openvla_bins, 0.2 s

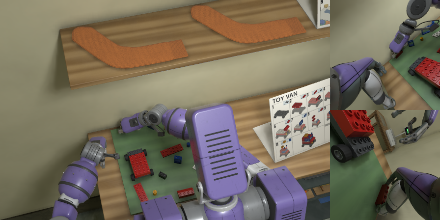R -160 80 1870, -19 10 98, -94 27 -21, 39, tips 15 10 124, 15 83 126, 6 44 71, -10 41 63. L -248 182 1690, 0 59 81, 11 80 -59, 74, tips 15 -2 124, 24 -92 125, 6 -91 125, -10 -40 66. Base. Camera 2361, 0 -59 -81

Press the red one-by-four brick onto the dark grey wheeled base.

128 128 128 128 128 128 63 128 128 128 128 127 128 128 128 127 128 128 126 128 128 128 128 128 128 197 128 128 128 128 128 128 128 128 128 128 128 128 128 128 128
